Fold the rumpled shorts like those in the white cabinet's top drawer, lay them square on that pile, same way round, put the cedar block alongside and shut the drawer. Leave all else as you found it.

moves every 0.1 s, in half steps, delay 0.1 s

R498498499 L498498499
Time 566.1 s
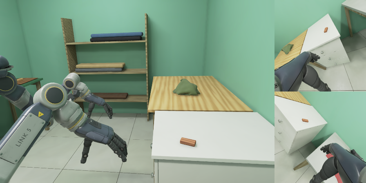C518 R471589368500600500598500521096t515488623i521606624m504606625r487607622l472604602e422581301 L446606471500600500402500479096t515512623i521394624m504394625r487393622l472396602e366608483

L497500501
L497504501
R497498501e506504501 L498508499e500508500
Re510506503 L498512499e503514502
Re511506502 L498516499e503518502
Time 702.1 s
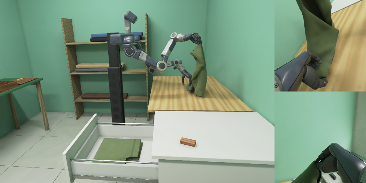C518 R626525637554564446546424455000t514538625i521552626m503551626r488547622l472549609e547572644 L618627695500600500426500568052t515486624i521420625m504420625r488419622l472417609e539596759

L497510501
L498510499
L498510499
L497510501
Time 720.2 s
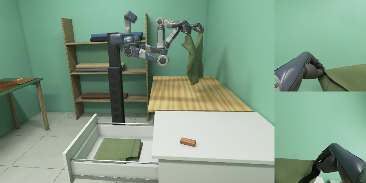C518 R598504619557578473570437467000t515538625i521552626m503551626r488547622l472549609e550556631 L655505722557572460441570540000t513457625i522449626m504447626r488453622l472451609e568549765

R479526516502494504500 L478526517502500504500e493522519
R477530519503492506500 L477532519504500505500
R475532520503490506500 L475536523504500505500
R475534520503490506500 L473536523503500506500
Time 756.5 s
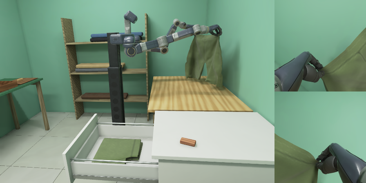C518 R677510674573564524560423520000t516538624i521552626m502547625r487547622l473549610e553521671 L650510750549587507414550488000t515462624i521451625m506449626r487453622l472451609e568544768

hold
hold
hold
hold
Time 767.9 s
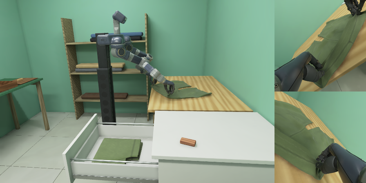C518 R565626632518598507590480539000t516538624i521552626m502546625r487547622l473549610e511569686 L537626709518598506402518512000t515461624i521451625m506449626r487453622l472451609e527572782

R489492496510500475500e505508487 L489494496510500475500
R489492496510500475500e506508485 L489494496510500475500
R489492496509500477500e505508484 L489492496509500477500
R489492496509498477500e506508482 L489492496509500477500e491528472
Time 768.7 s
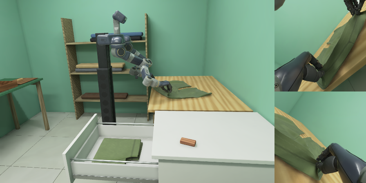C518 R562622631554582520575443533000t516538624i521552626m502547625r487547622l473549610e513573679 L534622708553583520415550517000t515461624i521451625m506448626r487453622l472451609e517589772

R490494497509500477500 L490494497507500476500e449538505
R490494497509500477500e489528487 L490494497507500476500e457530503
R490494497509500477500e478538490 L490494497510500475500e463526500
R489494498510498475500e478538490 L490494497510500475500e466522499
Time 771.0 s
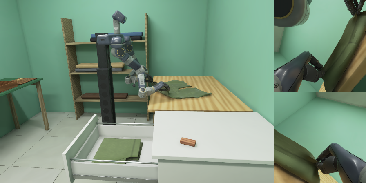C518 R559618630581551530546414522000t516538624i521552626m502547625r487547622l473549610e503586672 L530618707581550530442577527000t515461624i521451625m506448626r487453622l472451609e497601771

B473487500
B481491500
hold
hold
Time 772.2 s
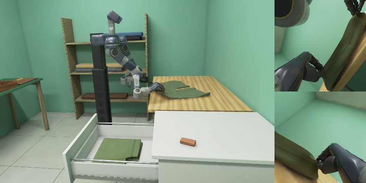C518 R549618626581550530545414522000t516538624i521552626m502547625r487547622l473549610e495586669 L520618703581550530443577527000t515461624i521451625m506448626r487453622l472451609e489601768

hold
hold
hold
R499504502 L497506501
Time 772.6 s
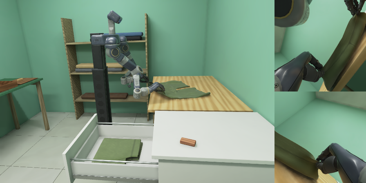C518 R549618626581550530545414522000t516538624i521552626m502547625r487547622l473549610e495586669 L520618703581550530443577527000t515461624i521451625m506448626r487453622l472451609e489601768

R499510502e486512501 L497510501
R498512499e479518500 L497512501
R497510498e482516499 L497512501
R498510499e484514500 L497514501
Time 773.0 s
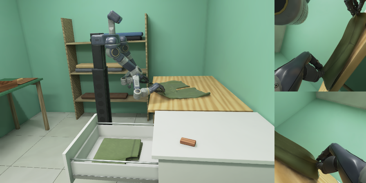C518 R549620626581550531545414522000t516538624i521552626m502547625r487547622l473549610e492588670 L520620703581550530443577527000t515461624i521451625m506448626r487453622l472451609e488601767

R497510501e484514500 L500512500
R499506502 L500506500
L497502501
L497500501
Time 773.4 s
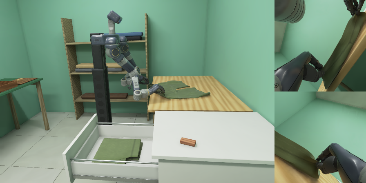C518 R549622626581550531545414522000t516538624i521552626m502547625r487547622l473549610e489591670 L520623703581550530443577527000t515461624i521451625m506448626r487453622l472451609e488602767

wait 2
Rt503531485i498480491 Lt504470486i498517492m499510495l500499500
Rt502519492i499491496m501500498r500504500l499506501 Lt502482492i499506497m499501497r499492502l498493502
Rt500494499i500511500m501518501r499519502l497520502 Lt500508500i500486501m499487500r499480502l497478502
Rt499477500i500525499m502531500r499533502l499527501 Lt500526501i500472500m499473501r499469501l500471500
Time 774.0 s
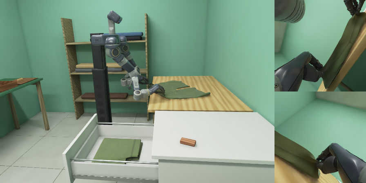C518 R549622626581550530545414522000t516539624i521554626m502549625r487549622l472552610e489590670 L520623703581550530443577527000t515460624i521449626m504447625r487449623l471447610e488602767

Rt499472501m500530500r500524500l501526499 Lt500530501i500475500m500477500r500479499l502475498
Ri500517499m501518499r501512498 Lt500521500i500483499m500487499r502490498
Rt500492500i500508500r501506498l502507498 Lt500507499i500492499m500493499r501494498l501494499
Rm501501500l501503499
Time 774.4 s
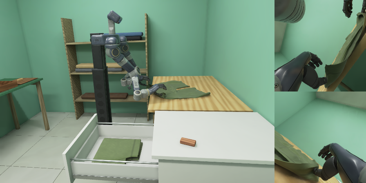C518 R549622626581550530545414522048t515514625i521577625m503579625r487576623l472580610e489590670 L520623703581550530443577527048t515486625i521423626m504424625r487424622l472419609e488602767

Ri500502500 Li500498500r500496500
hold
hold
hold
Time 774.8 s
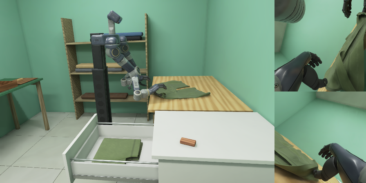C518 R549622626581550530545414522052t515513624i521580625m504580625r488581622l473583609e489590670 L520623703581550530443577527052t515487624i521419625m504420625r488419622l472417609e488602767

hold
hold
hold
hold
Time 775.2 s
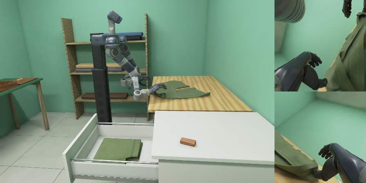C518 R549622626581550530545414522052t515513624i521580625m504580625r488581622l473583609e489590670 L520623703581550530443577527052t515487624i521419625m504420625r488419622l472417609e488602767

hold
hold
hold
hold
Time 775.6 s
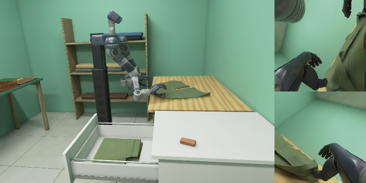C518 R549622626581550530545414522052t515513624i521580625m504580625r488581622l473583609e489590670 L520623703581550530443577527052t515487624i521419625m504420625r488419622l472417609e488602767

hold
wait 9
R490498497e491506499 L500494500498500503500
R482498494499500502500e483512502 L500490500499500506500
R474498492498500503500e473518503 L502484501497500510500
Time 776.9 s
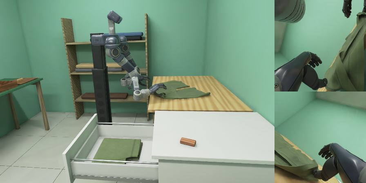C518 R548622626581550530546414522052t515513624i521581625m504580625r488581622l473583609e488592670 L520622703581552529441577526052t515487624i521419625m504420625r488419622l472417609e488601768

R469498489499500506500e464524502 L505480503495500513500
R468498488498500508500e461524500 L507474504493500517500
R468498491497500510500e462522501 L510470503492500521500
R478494494496500511500e463518504 L515464506491500523500
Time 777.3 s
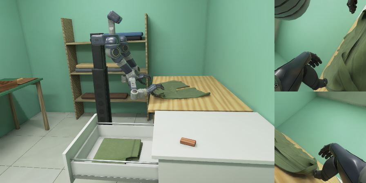C518 R542622624579554530549416523052t515513624i521581625m504580625r488581622l473583609e481596670 L521618703575560527434572524052t515487624i521419625m504420625r488419622l472417609e489600770

R490486497494500515500e464514507 L520460509490500525500
R498472499492500518500e467510509 L522460510490500525500
R502462501493500519500e480506507 L524460511491502523500
R501452503493500519500 L524458514492504518500
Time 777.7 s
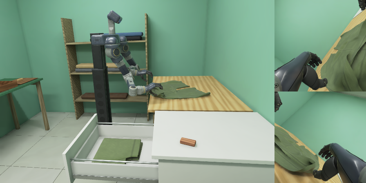C518 R539619622572564527559424527052t515513624i521580625m504580625r488581622l473583609e474599671 L525611705563575523422559519052t515487624i521419625m504420625r488419622l472417609e489598774

R501444503492500521500 L528458516494506515500
R502442501492500521500 L531460518494506515500
R500442500492500518500 L534460522494506515500
R500446500494502518500 L537460524495506513500
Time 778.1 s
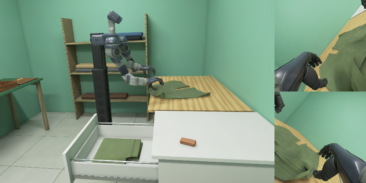C518 R540607623559578522571437532052t515513624i521581625m504580625r488581622l473583609e473600670 L532602709551585516414548520052t515487624i521419625m504420625r488419622l472417609e487595781

R502450501494506518500 L541460526493506512500
R507452500495508516500 L545460531492506514500
R512452500497510517500 L547458534494506515500
R514454499497512517500 L551460536495506513500
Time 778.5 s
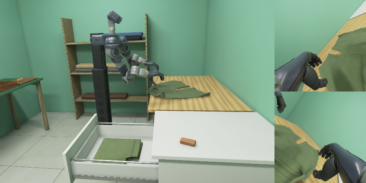C518 R540597623550585517579447531052t515513624i521581625m504580625r488581622l473583609e475600667 L540594714543590510411540521052t515487624i521419625m504420625r488419622l472417609e486594784

R520454498495512516500e550476494 L553460536495504513500
R525454496495510516500e557468494 L556460539492504514500
R528454495497510517500e558464492 L559460541492506514500
R531454495497510517500e556462491 L564460546493506512500
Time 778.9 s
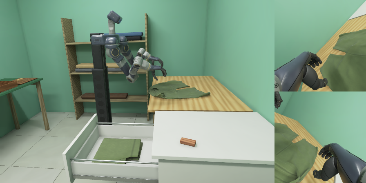C518 R545587622538592510589461525052t515513624i521581625m504580625r488581622l473583609e489593665 L554585723532595503408530524052t515487624i521419625m504420625r488419622l472417609e491587789

R531454495495512516500e553462489 L564460546495506513500
R531458495496510514500e548462493 L558462543495506513500
R529462494497508512500e544456500 L552466537494504510500
R525468493497508510500e534460501 L545472531495502509500
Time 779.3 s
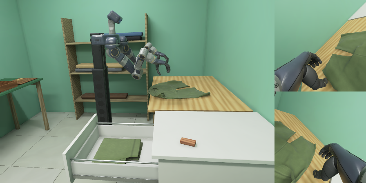C518 R551578621528596506594472519052t515513624i521581625m504580625r488581622l473583609e497587663 L566578732523597499406522527052t515487624i521419625m504420625r488419622l472417609e496580793

R519474495498506508500 L536478525496502507500
R514482496499504506500 L527484520497502505500
R508486498 L517488514498502503500
R503492499499502502500 L508492507
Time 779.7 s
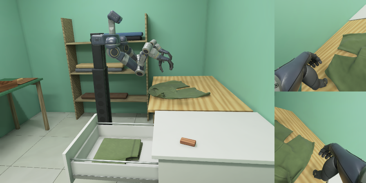C518 R556573620521598503597478515052t515513624i521581625m504580625r488581622l473583609e503580663 L574573738517598495406518528052t515487624i521419625m504420625r488419622l472417609e500574795

hold
hold
hold
hold
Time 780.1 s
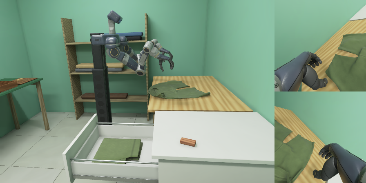C518 R557572620520598503597479514052t515513624i521581625m504580625r488581622l473583609e504579663 L576572739516599495406517528052t515487624i521419625m504420625r488419622l472417609e500573795

hold
R498502496 L498500496
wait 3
R498498499
R500494500
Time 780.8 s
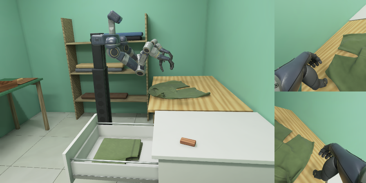C518 R557572620520598503597479514052t515513624i521581625m504580625r488581622l473583609e504580662 L576572738516599495406517528052t515487624i521419625m504420625r488419622l472417609e501573795

R504486500500500496500
R508476502498500492500e503502488
R512468503496498491500e504504481
R514462504496498491500e508502479
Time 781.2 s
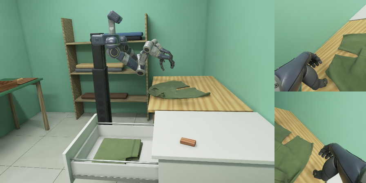C518 R558569620523597502596477514052t515513624i521581625m504580625r488581622l473583609e504579661 L576572738516599495406517528052t515487624i521419625m504420625r488419622l472417609e501573795

R518454508498498487500e507500476
R520448514496498486500e507502472
R519444518495496485500e507502467
R518444524495494485500e508502466
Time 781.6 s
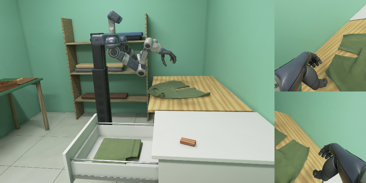C518 R563560622531595500594469517052t515513624i521581625m504580625r488581622l473583609e506579656 L576572738516599495406517528052t515487624i521419625m504420625r488419622l472417609e501573795

R519444532495494485500e507500460
R517446538495492488500e506500457
R514452543495490488500e505498455
R513460549496490491500e503500451
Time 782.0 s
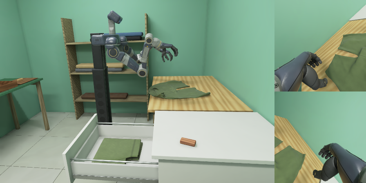C518 R568547629540591497589461523052t515513624i521581625m504580625r488581622l473583609e508579648 L576572738516599495406517528052t515487624i521419625m504420625r488419622l472417609e501573795

R510470554496488495500e502500445
R506484557494486499500e500498444
R503500559495486501500e497498445
R500512560496488507500e494498446
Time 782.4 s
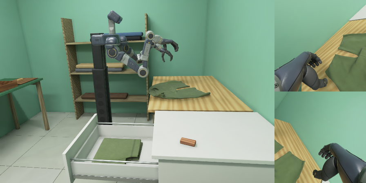C518 R571541642544590496585460534052t515513624i521581625m504580625r488581622l473583609e508579633 L576572738516599495406517528052t515487624i521419625m504420625r488419622l472417609e501573795

R497526556496490511500e493496445
R493542552496490514500e490496446
R489556547498492520500e488496445
R486566540499494522500e487494446
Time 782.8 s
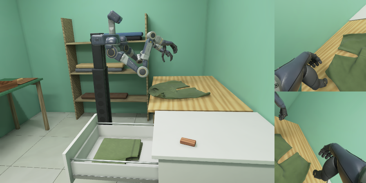C518 R570547653537593496585468541052t515513624i521581625m504580625r488581622l473583609e507578624 L576572738516599495406517528052t515487624i521419625m504420625r488419622l472417609e500573795

R481572533498496524500e485494450
R476578525497498526500e484492452
R474580517497500529500e483492453
R472582509499502530500e483492458
